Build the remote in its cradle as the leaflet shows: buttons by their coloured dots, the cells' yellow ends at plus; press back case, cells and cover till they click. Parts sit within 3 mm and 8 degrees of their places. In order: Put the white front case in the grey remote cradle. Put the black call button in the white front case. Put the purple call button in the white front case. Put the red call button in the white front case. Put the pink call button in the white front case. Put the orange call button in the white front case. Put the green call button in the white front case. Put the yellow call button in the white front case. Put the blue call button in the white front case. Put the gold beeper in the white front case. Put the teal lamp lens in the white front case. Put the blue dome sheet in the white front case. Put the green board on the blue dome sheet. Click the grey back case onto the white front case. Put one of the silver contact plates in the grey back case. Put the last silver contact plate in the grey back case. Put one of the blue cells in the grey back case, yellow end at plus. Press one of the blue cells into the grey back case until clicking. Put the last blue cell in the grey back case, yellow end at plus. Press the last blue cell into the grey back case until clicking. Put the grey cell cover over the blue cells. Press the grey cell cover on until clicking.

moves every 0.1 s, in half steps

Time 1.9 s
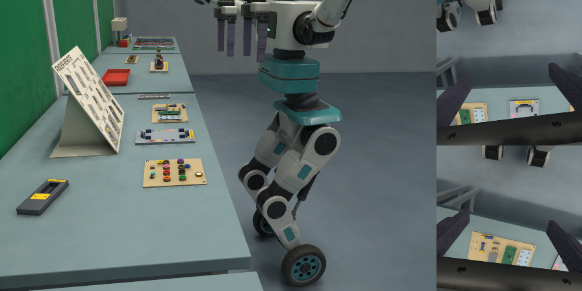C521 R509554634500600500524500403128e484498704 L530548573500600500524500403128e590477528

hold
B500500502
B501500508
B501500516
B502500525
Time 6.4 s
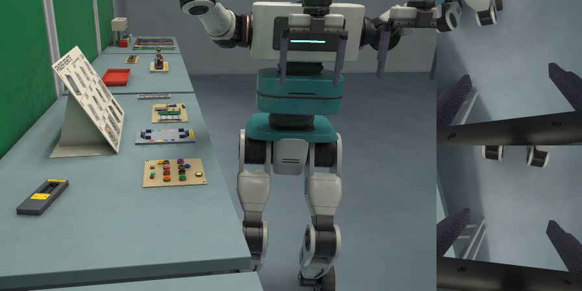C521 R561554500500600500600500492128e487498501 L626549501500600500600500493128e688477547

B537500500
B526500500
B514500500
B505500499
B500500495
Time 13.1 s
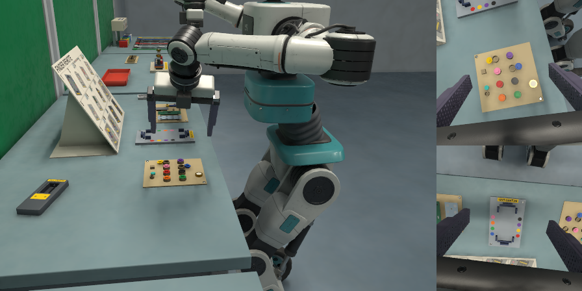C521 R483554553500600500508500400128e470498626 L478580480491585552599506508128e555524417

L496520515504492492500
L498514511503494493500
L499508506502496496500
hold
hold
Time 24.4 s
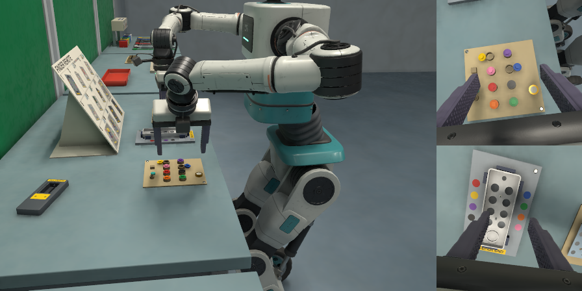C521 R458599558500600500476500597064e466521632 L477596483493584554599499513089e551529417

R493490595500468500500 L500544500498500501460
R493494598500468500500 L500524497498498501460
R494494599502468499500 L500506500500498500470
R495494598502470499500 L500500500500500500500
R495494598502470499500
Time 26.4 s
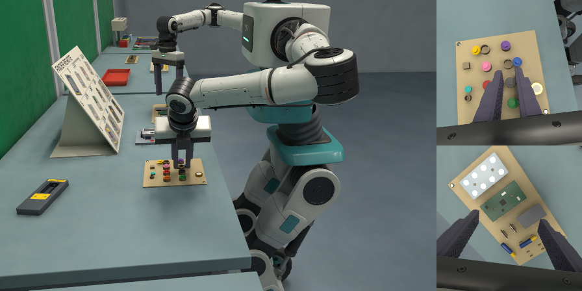C521 R454594618500600500420500561098e498521679 L477605483493584554599500514016e550532417

L500508500
hold
hold
L500502500500500500493
hold
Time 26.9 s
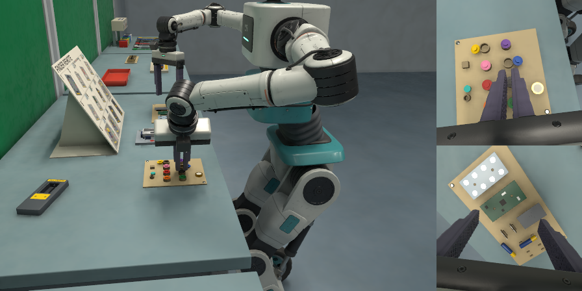C521 R454594618500600500420500561098e498521679 L477606483492584554599500514008e550532418

hold
hold
R499500498500488500500 L500482500
R499500498500474500500 L499462508
R500500500500470500500 L494458536
R501500502500472500500 L486468568
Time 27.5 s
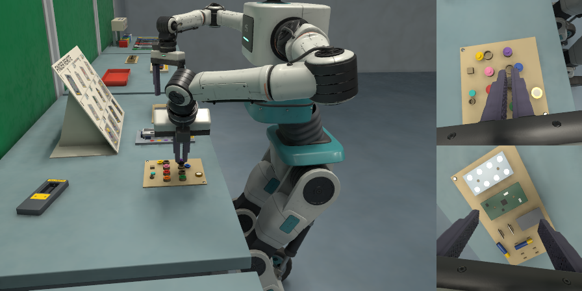C521 R454594618500600500412500548098e498521679 L477600486492584554599500514008e549532418

R500500500500472500500 L481482589
R500500500500472500500 L481494599
R500500500500472500500 L480500601
R500500500500472500500 L479500603e418556536
R500500500500472500500 L479500603
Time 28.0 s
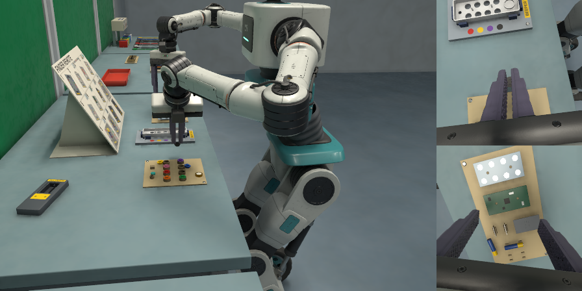C521 R454594618500600500402500522098e498521679 L471597513493584554599500514008e529549424

R500500500500470500500 L480500601
R500500500500470500500 L480500601
R500500500500472500500 L479500600
R500500500500472500500 L480502597
R500500500500474500500 L481506589
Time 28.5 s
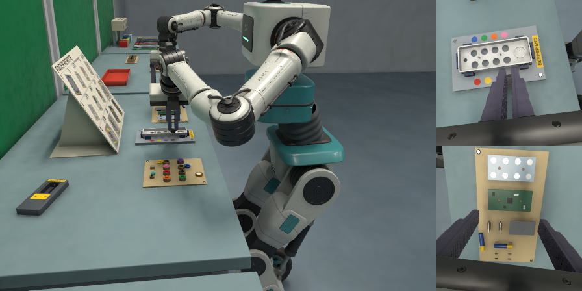C521 R454594618500600500400500494098e498522679 L466598541493584553599500514008e506560442

R500500500500484500500 L489514564
L495522535
R500500500 L498516514
hold
L500500500
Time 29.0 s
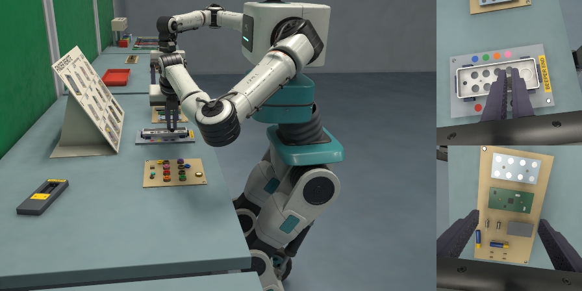C521 R454594618500600500401500487098e498522679 L464601551493584554599500514008e501564449

hold
hold
L500506497
L500512497
L502514499
L502514499
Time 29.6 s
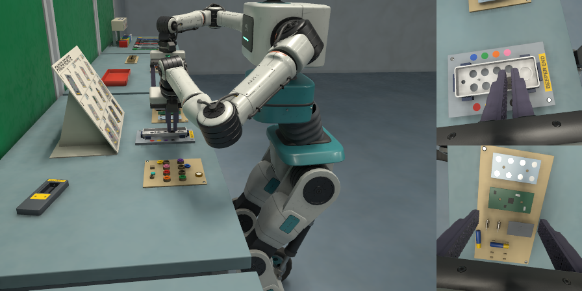C521 R454594618500600500401500487098e498522679 L464603550493584554599500514008e502564449

L500510500
hold
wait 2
L500498500500500500505
hold
hold
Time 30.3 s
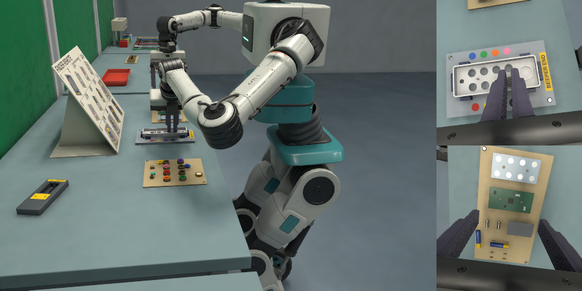C521 R454594618500600500401500487098e498522679 L464604550493584554599500514008e502565449

hold
hold
hold
L500492500
L502474499
L505464482
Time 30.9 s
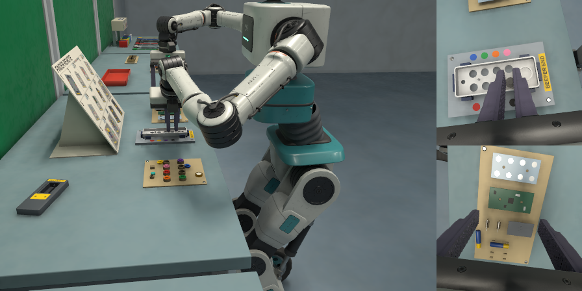C521 R454594618500600500401500487098e498522679 L464602550493584554599500514013e501564449

L510468452
L516480425500500500507
L519492411
L519500409
L521502407
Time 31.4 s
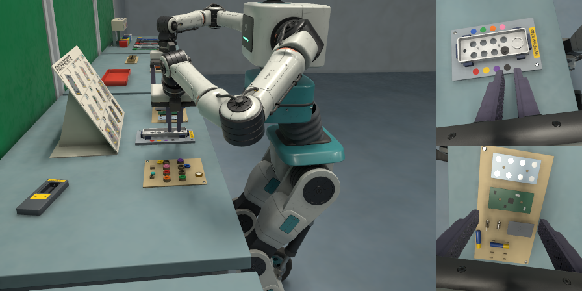C521 R454594618500600500401500487098e498522679 L468597530492584554599500514020e515557433

L522502406
L521500407
L519502411
L518508417
L515518434
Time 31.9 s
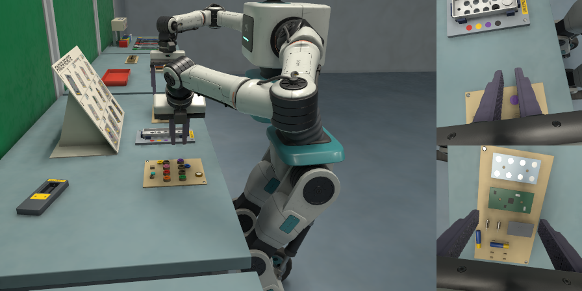C521 R454594618500600500401500487098e498522679 L474598505492584554599500514020e537544421

L508526463
L503524483
L501512494
hold
hold
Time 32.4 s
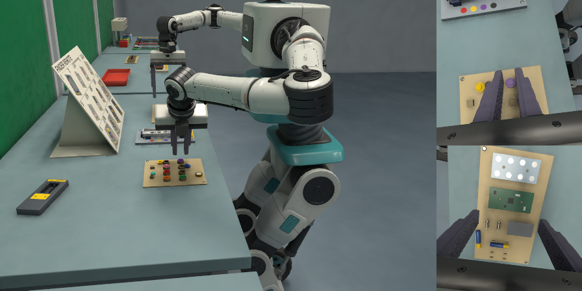C521 R454594618500600500401500487098e498522679 L475602500492584554599500514020e541541419

L500510503500500500495
L500518503
L498518501
L500514500
L500508500
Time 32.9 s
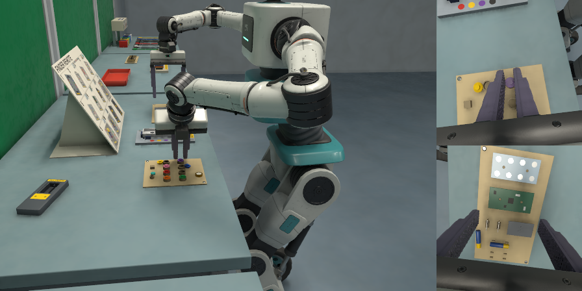C521 R454594618500600500401500487098e498522679 L475606500492584554599500514015e541543420

L500504500
hold
L500502500500500500493
hold
hold
hold
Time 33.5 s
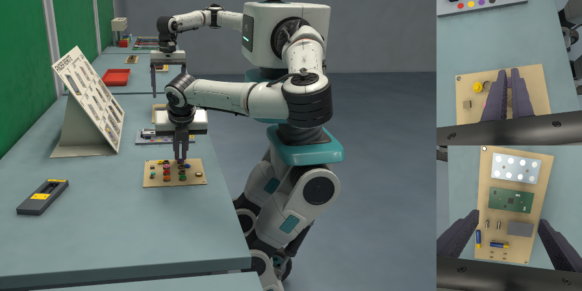C521 R454594618500600500401500487098e498522679 L475606500492584554599500514008e541543420

L500482500
L499466506
L491460528
L480464555
L472478575
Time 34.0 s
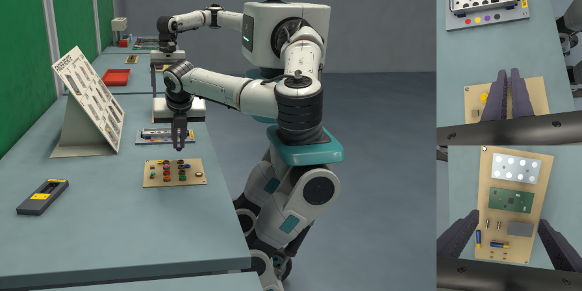C521 R454594618500600500401500487098e498522679 L473598507492584554599500514008e535545422

L471494588e418548540
L469500592e415544549
L469500592e417540556
L469500592
L471500591
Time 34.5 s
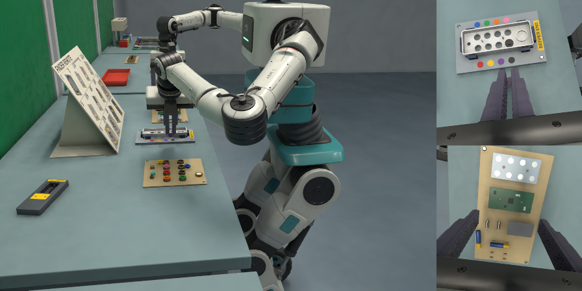C521 R454594618500600500401500487098e498522679 L464597532493584554599500514008e512558436

L470502587
L474506579
L482514554
L491522528
L496516512
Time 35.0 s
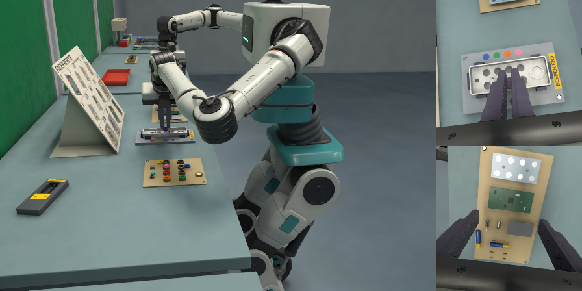C521 R454594618500600500401500487098e498522679 L459600550493584553599500514008e499563450

hold
hold
hold
L500506497
L500512497
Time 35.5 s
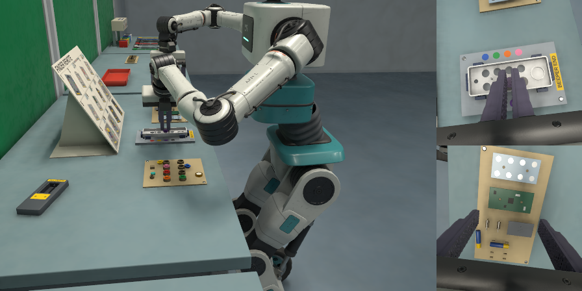C521 R454594618500600500401500487098e498522679 L459602550492584554599500514008e500563450

L500514497
L500514500
hold
L500502500
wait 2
L500500500500500500505
hold
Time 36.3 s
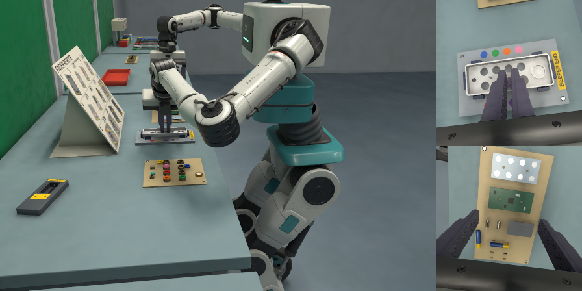C521 R454594618500600500401500487098e498522679 L459604550492584554599500514008e501564450

hold
hold
hold
hold
L502490499
L500472497
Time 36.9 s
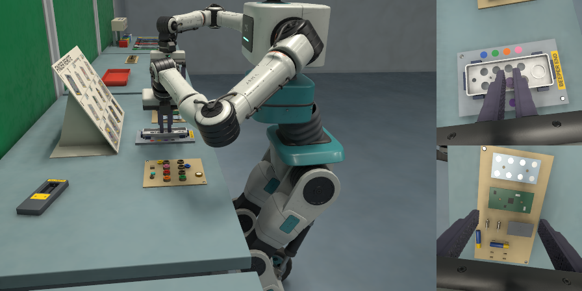C521 R454594618500600500401500487098e498522679 L459603550492584554599500514013e500564450

L503464476
L506468442
L511482414500500500507
L513494403
L513500400
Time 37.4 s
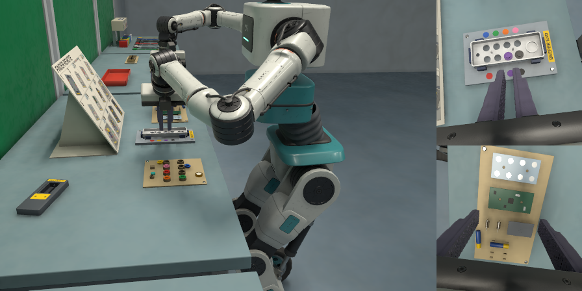C521 R454594618500600500401500487098e498522679 L461597532492584554599501514013e510558437

L514500398
L513500396
L512502399
L512502399
L514500398
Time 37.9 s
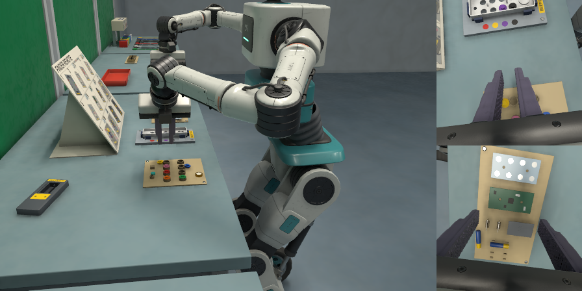C521 R454594618500600500401500487098e498522679 L465597504492584554599501514020e530548423

L513502400
L511508404
L508516424
L505526455
L503526481
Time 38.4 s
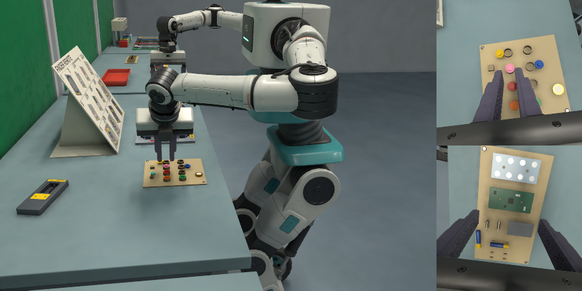C521 R454594618500600500401500487098e498522679 L467600482492584554599500514020e543539419

L501514494
hold
hold
hold
L501508502500500500495
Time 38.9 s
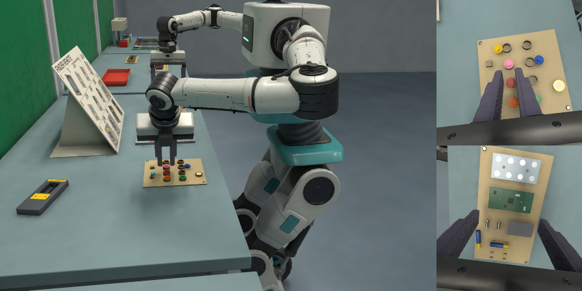C521 R454594618500600500401500487098e498522679 L467602481492584554599500514020e543539419

L500518503
L498518501
L500512500
L500508500
L500504500
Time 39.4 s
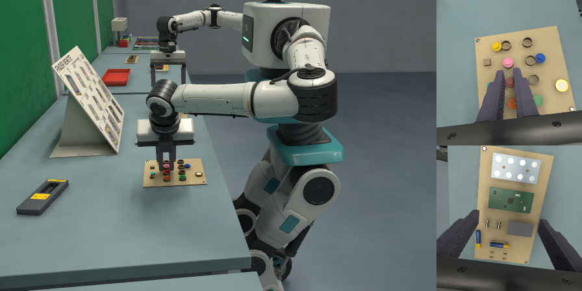C521 R454594618500600500401500487098e498522679 L467606482492584554599500514015e543540419

hold
L500500500500500500493
hold
hold
hold
L500480500
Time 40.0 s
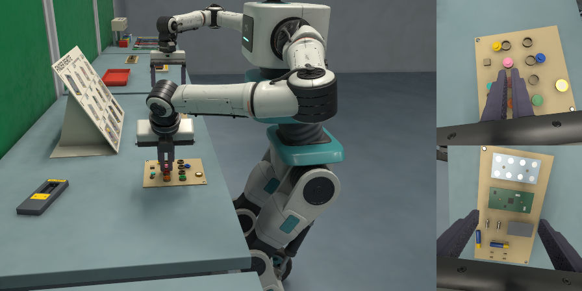C521 R454594618500600500401500487098e498522679 L467606482492584554599500514008e543540419

L499460506
L490458534
L481468567
L474482589
L470494597e426542530
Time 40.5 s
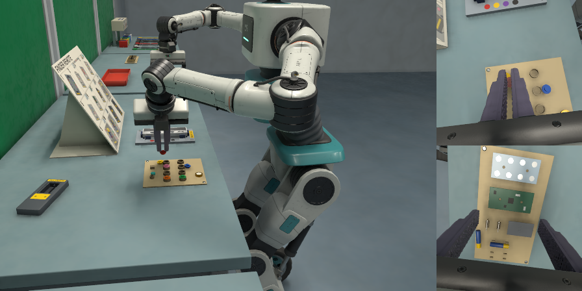C521 R454594618500600500401500487098e498522679 L463597497492584554599500514008e534545422

L470500601
L470500601
L470500601
L469500599
L471500598
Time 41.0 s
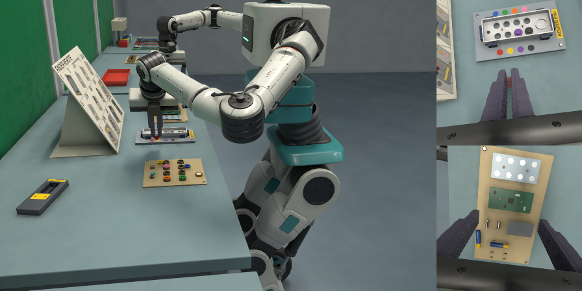C521 R454594618500600500401500487098e498522679 L454597525493584554599500514008e513556434

L471500598
L471502595
L474506589
L481514564
L490522534
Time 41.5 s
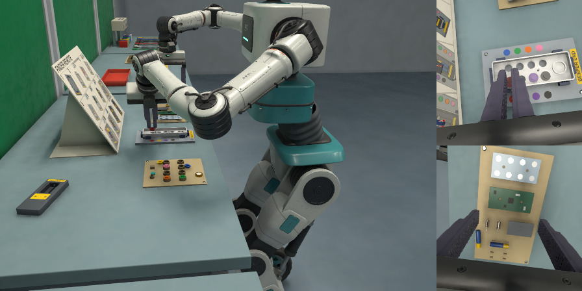C521 R454594618500600500401500487098e498522679 L448600548493584554599500514008e496560452

L496516512
hold
L500500500
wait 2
L499506498
L500512497
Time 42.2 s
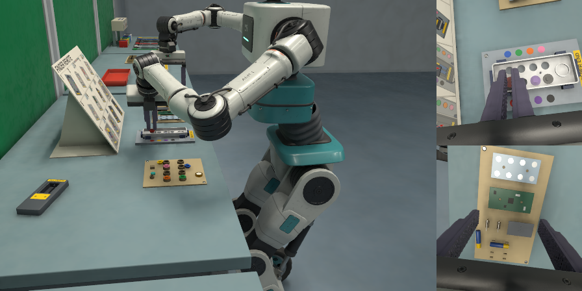C521 R454594618500600500401500487098e498522679 L448601548492584554599500514008e496562453

L502516499
L500516500
L500510500
hold
hold
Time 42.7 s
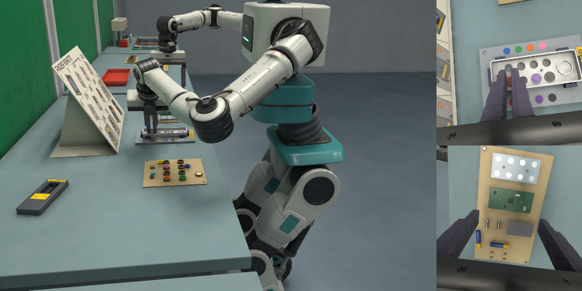C521 R454594618500600500401500487098e498522679 L448604548492584554599500514008e497563453

hold
L500500500500500500505
hold
hold
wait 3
L500488500
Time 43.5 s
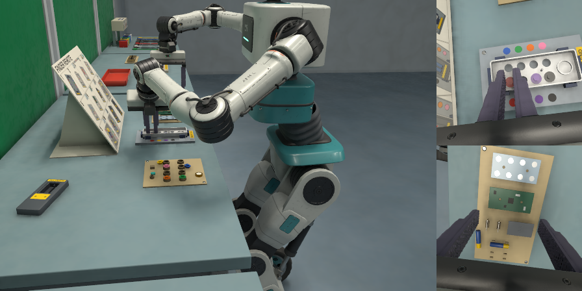C521 R454594618500600500401500487098e498522679 L448604548492584554599500514013e497563453

L500468497
L507460475
L520470437
L528484410500500500507
L533496401
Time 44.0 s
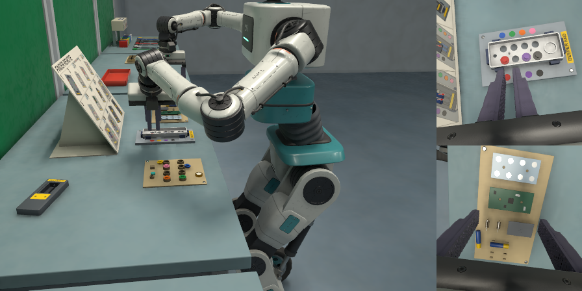C521 R454594618500600500401500487098e498522679 L452597533492584554599501514015e503559443

L532500399
L531500398
L533500397
L534502398
L533504401
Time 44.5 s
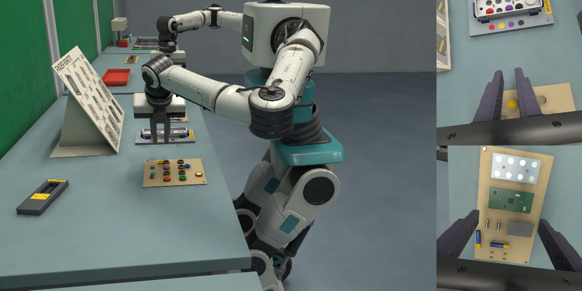C521 R454594618500600500401500487098e498522679 L462597505492584554599501514020e526550426

L530506403
L524514422
L514526454
L507528478
hold
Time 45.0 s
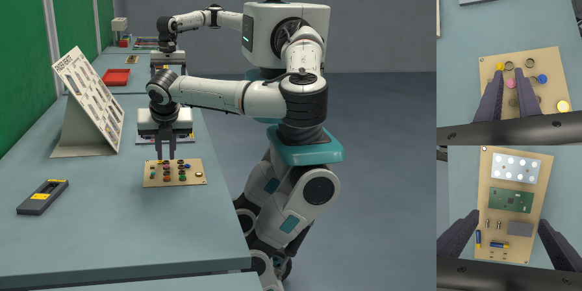C521 R454594618500600500401500487098e498522679 L466602490492584554599500514020e539543420

hold
hold
hold
L498510501500500500495
L498518501
L501518502
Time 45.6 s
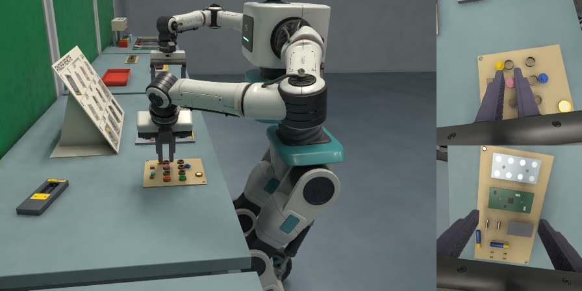C521 R454594618500600500401500487098e498522679 L466604490492584554599500514015e539543420

L500512500
L500508500
hold
hold
L500500500500500500493
hold
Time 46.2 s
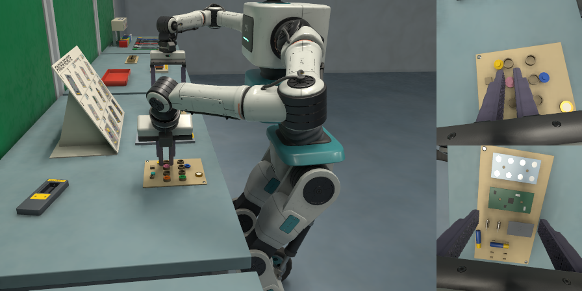C521 R454594618500600500401500487098e498522679 L466606490492584554599500514015e539544420

hold
hold
hold
hold
L500482500
L500462507
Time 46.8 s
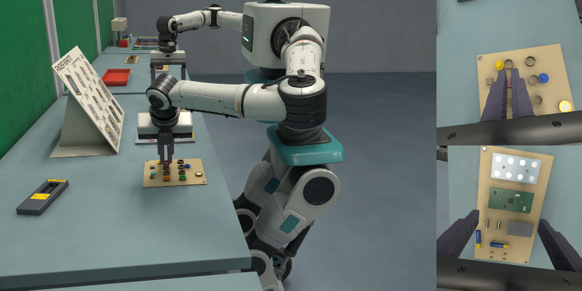C521 R454594618500600500401500487098e498522679 L466603490492584554599500514008e539544420

L498458533
L496466564
L495482587
L495494598
L497498600
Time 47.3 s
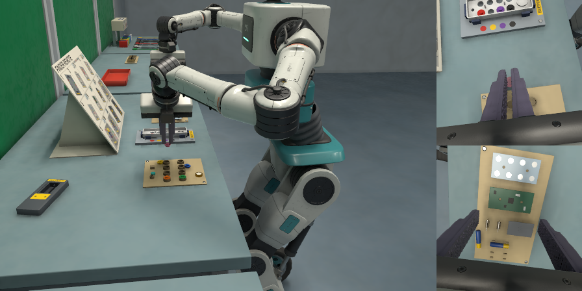C521 R454594618500600500401500487098e498522679 L465597511492584554599500514008e528550425

L495500601
L495500601e431532548
L495500601e430528554
L495500601
L497500600
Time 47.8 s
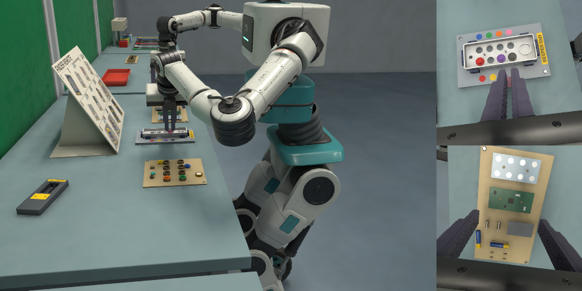C521 R454594618500600500401500487098e498522679 L464597540492584554599500514008e508559439

L496500596
L495506587
L496516561
L500522534
L500514514
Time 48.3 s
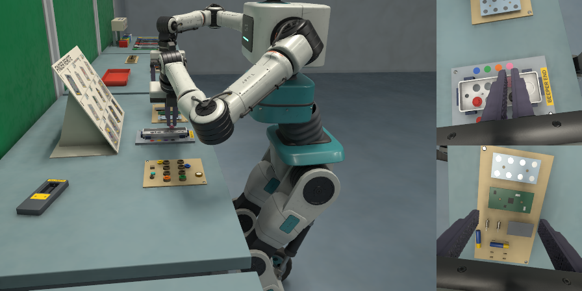C521 R454594618500600500401500487098e498522679 L463601557492584554599500514008e497564454

hold
hold
L500508497
L500514497
L500516497
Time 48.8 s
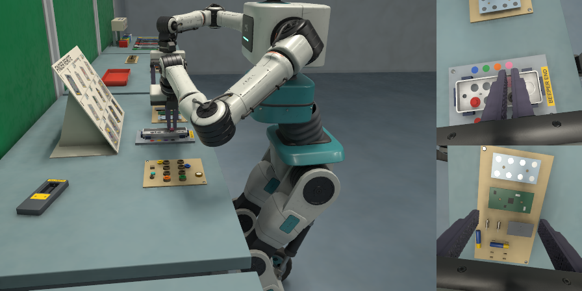C521 R454594618500600500401500487098e498522679 L463603557492584554599500514008e498565454

L502514499
L500510500
hold
L500500500
hold
L500498500500500500505
hold
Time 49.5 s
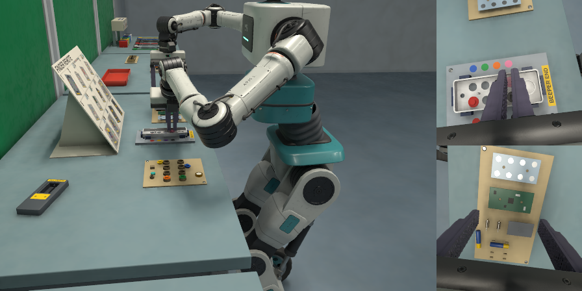C521 R454594618500600500401500487098e498522679 L463604557492584554599500514008e499566454

L500500500
hold
L500498500
L500480497
L502462489
